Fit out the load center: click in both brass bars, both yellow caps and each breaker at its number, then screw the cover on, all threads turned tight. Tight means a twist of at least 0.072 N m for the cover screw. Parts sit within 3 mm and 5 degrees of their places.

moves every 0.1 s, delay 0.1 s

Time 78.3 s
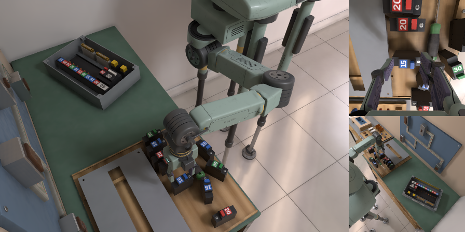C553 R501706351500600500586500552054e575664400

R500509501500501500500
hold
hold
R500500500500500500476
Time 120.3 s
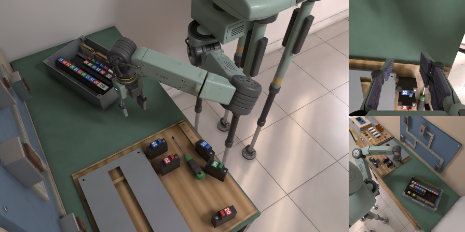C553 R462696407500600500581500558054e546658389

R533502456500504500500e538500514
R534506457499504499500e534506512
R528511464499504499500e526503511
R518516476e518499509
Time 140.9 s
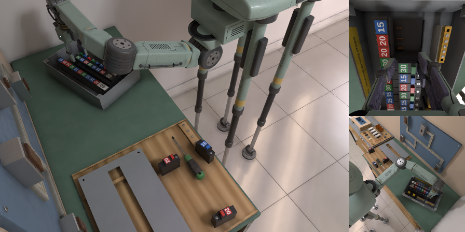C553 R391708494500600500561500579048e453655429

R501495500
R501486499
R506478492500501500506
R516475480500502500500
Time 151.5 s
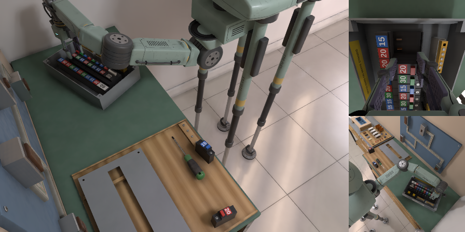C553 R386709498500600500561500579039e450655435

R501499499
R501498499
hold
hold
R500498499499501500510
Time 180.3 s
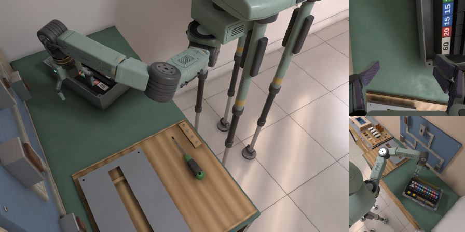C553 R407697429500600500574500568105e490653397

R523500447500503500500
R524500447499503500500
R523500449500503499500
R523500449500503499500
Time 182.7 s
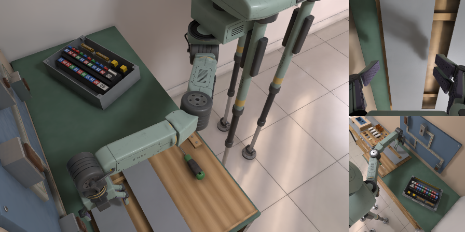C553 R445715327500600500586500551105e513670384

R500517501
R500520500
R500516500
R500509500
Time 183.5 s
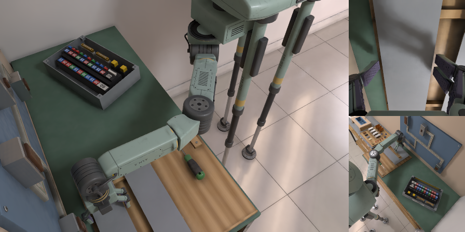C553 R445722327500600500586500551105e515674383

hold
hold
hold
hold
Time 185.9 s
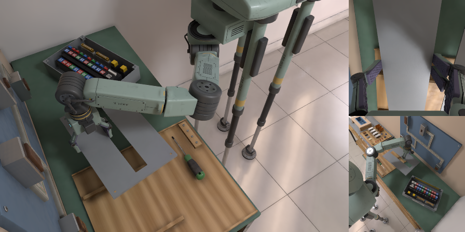C553 R429699379499600499578501562096e517659386

R479496546501498499500
R480497546501497499500
R480497546501497498500
R481498546501498498500
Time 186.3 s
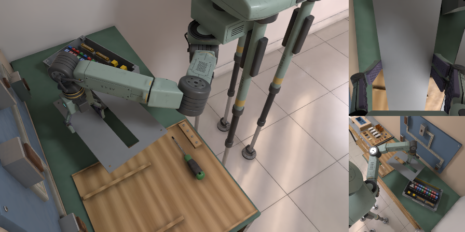C553 R420698398498600499575502566096e509657389

R480498546501498498500
R480498546500497499500
R481497546501497499500
R482497547501498499500
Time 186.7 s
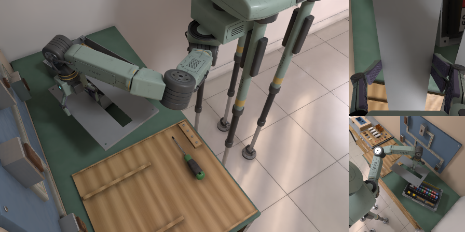C553 R412698417499600499571502570096e498654393

R482497546501498498500
R481498547501497498500
R481498546501497499500
R481497546501498499500
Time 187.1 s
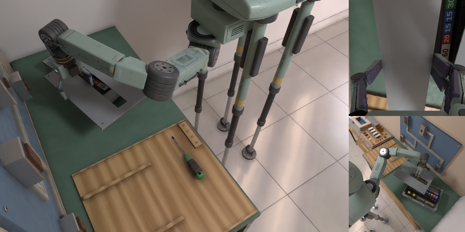C553 R404698436499600499568501573096e486652399

R482497547501498499500
R482497547501497499500
R483498546501497499500
R484499543502498499500
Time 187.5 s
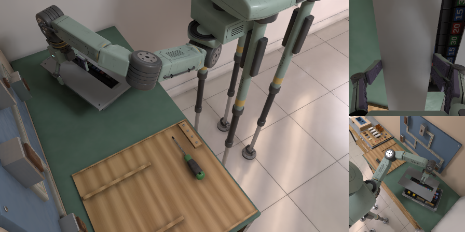C553 R396698455499600499564502577096e473650409

R486502538502498499500
R490505527
R494507516501499499500
R498505506
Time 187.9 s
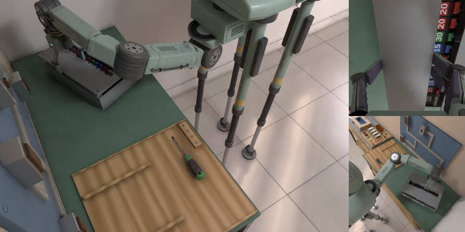C553 R390700471499600499561501579096e463650418

hold
hold
R501497500501500498500
R501498501
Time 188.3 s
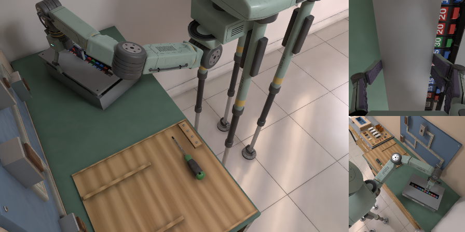C553 R390702473499600499561501579096e462651419

R501502501
R502506502501500500500
R502508502500500501500
R502507502
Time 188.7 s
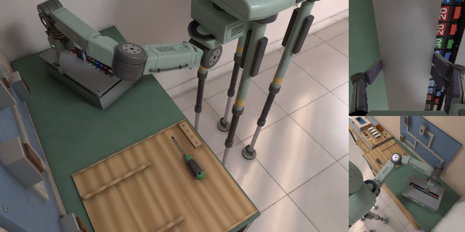C553 R390704473497600499561502579096e462652419

R502505501500501499500
R501503500
R499500499
R497498499
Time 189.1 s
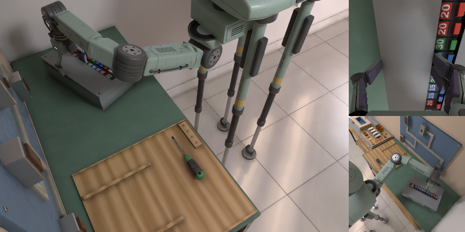C553 R390707473496600498561504579096e463652418

R498498500500500499500e497504501
R499497500498500500500e497506501
R501497501498500500500e497507500
R501497500498500500500e497506500
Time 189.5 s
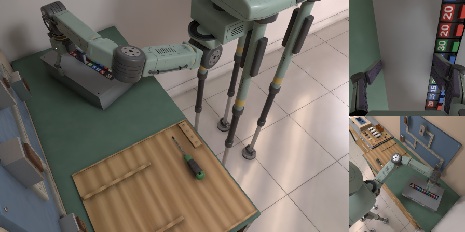C553 R389707473495600495561507579096e461654418

Re498504500
hold
hold
hold
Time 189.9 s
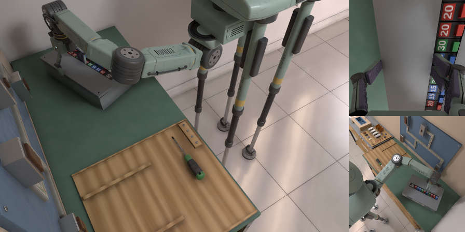C553 R389707473495600494561508579096e461655418

R500500500499500501510
R500500500500500501508
R501500500500500500500
hold
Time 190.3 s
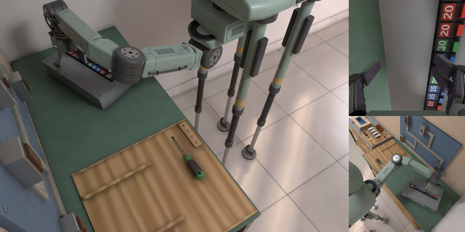C553 R389707473494600493561509579104e461655418

R500499500
R500493500502500498500
R500485501504500497500
R500481500505500496500
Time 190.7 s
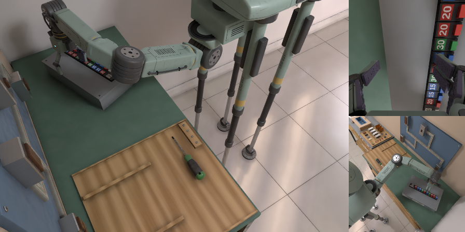C553 R390705473496600495561506579104e461655419

R501482501504500496500
R500488500
R500495500501500499500
R500500500
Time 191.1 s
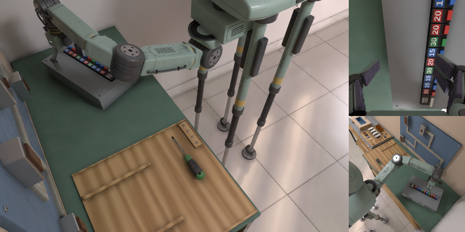C553 R390699473500600499561500579104e460654420

hold
R501499499
R505494495500498500500
R511490487500496500460
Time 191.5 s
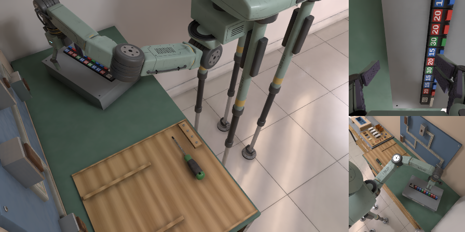C553 R390698473500600500560500580104e461653419

R523491475500493500460
R533494464500489500460
R540498459500487500460
R543499459500486500460
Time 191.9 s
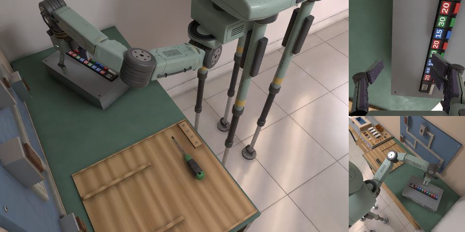C553 R400695462500600500551500586088e469651411

R544500460500486499460
R545500462500486499460
R547500462500486499460
R547500465500486499460
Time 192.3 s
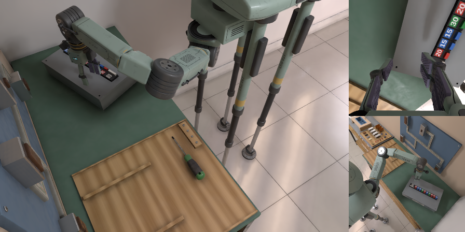C553 R418695446499600500533500594052e490650398

R549500466500486499500
R551500467500485499500e559506484
R552500470500485499500
R552500471500485499500
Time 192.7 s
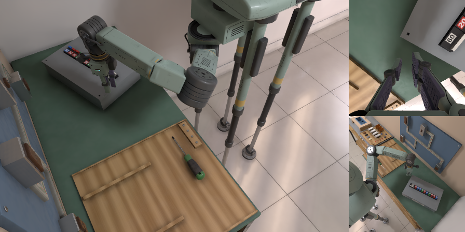C553 R438695433500600500513500599017e513651390

R554501472500486499500
R555502474500486499500
R555503477500486499500
R555505479500486499500
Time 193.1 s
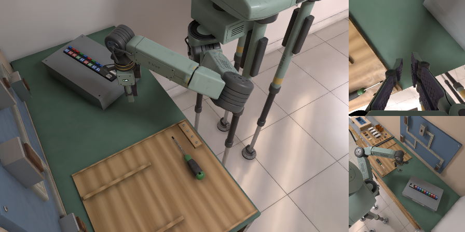C553 R460696422500600500493500600017e539654389

R556507481501486499500
R556510482500486499500e568505528
R555514484500486499500e566503535
R554518487500487499500e564504541
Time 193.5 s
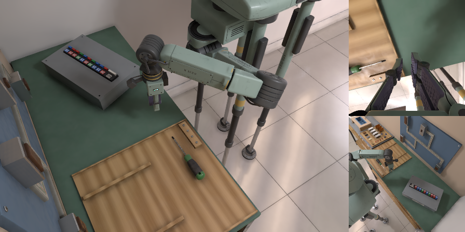C553 R486700413500600500471500596017e573659400

R548526489500489500500e555509541
R541533491500491500500e544515536
R527533495500494499500e528518521
R512526498500497499500
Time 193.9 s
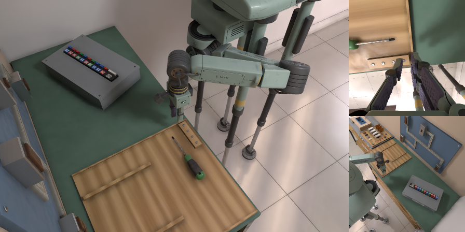C553 R502711410499600500459500591017e590663412

R503515500
hold
hold
hold
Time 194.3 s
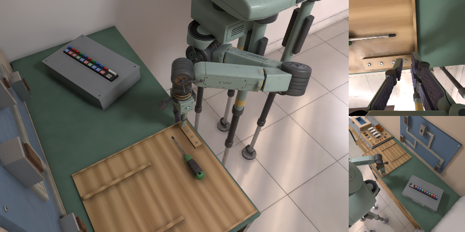C553 R503716410500600500458500591017e593667414

hold
R500506499
R500513499
R500514499
R500511500
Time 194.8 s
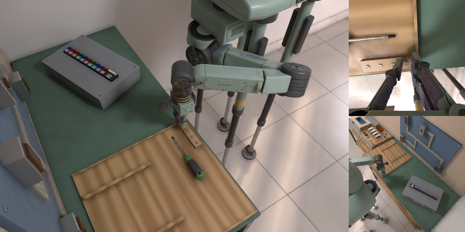C553 R503720409500600500458500591017e593669414

R500506500
R500503500500499500483
R500501500
hold
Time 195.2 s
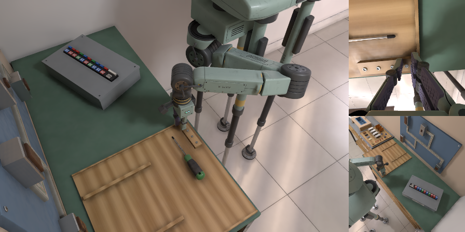C553 R503722409500600500457500590011e593670414

hold
hold
hold
hold
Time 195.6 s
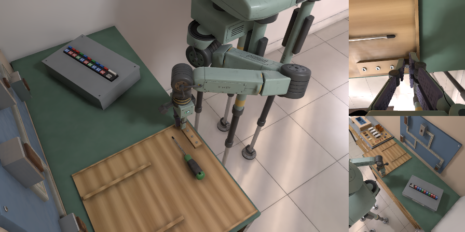C553 R503722409500600500457500590008e593670414

hold
R500499500
R500497500
R500495500
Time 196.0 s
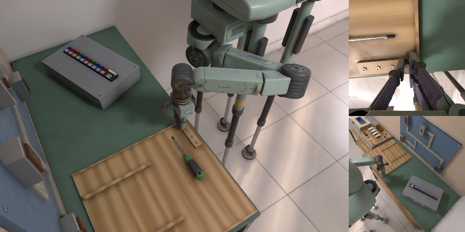C553 R503721409500600500457500590007e593670414

R500493500
R500491500
R500489500
R500487500
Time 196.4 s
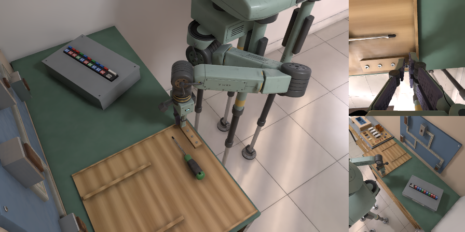C553 R503718409500600500457500590007e593668414

R498483500
R493478501500499500500
R481473505500494500500
R467469508500490500500
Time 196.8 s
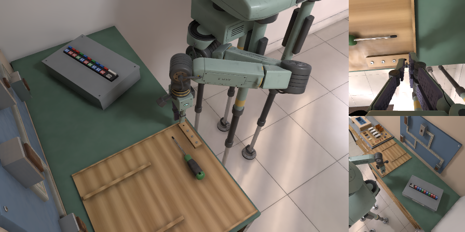C553 R502710410500600500456500590007e591665414

R456474513500486500500
R451480517501483501500e449474473
R450487522500482501500e446487469
R452491526500481501500e443497468
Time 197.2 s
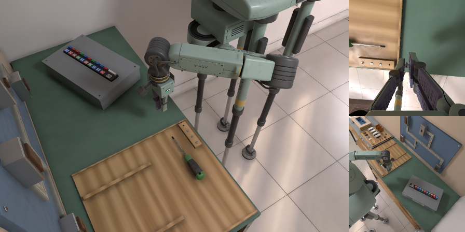C553 R484700416501600500438500579007e575650405

R454494532500479501500e439501470
R458496536500479501500e440499477
R464499541500479501500e441499483
R468500546500478500500e438502486
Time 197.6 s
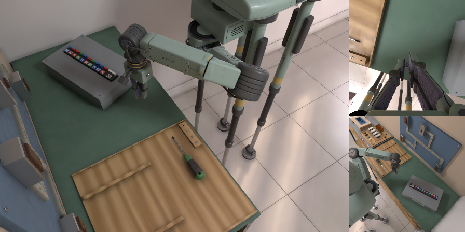C553 R465698429500600500418500558007e550649394

R475500550501478500500e440504491
R480500553501478501500e443501497
R487500555500479501500e443501501
R491500556500480500500e443498506
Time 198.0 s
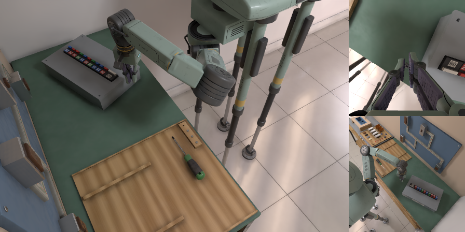C553 R455698453500600499404500527007e519648391

R496502554501482500500e447498510
R500504552501483500500e451498513
R502508541501487501500e460504510
R502510524501492500500e477505506
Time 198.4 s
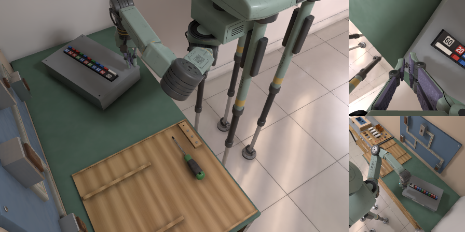C553 R454699472500600499400500506007e502647394

R501508511501496500500e490503502
hold
hold
hold
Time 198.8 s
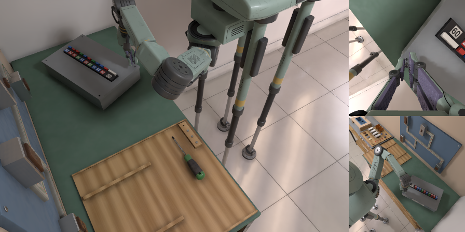C553 R454701476500600500400500501007e496648396

R500506498
R500511498
R500512499
R500510500
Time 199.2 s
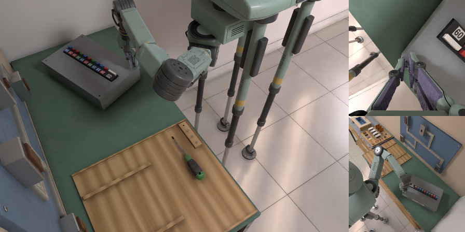C553 R454704476500600500400500501007e496649396

R500506500
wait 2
R500500500
R500501500
R500502500
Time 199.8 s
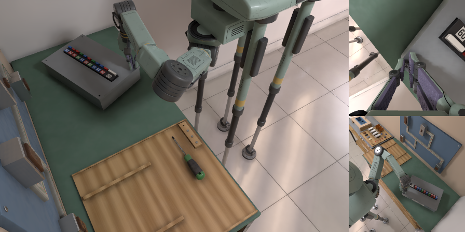C553 R454706476500600500400500501007e496650396

R500502500
hold
R500501500500500500510
R500501500500500500507
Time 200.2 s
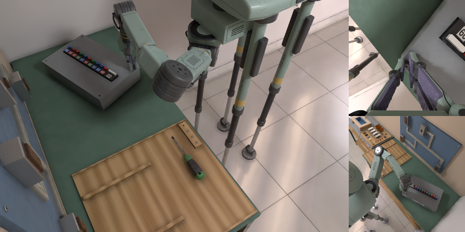C553 R454707476500600500400500501008e496650396

R500500500
hold
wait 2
R500501501
hold
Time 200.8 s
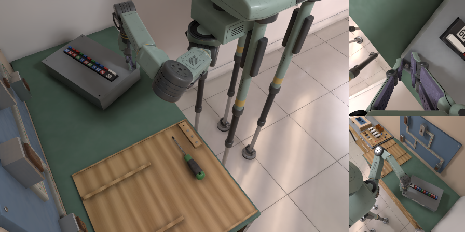C553 R454707476500600500400500501015e496650395

hold
hold
R500500500500500500485
hold
hold
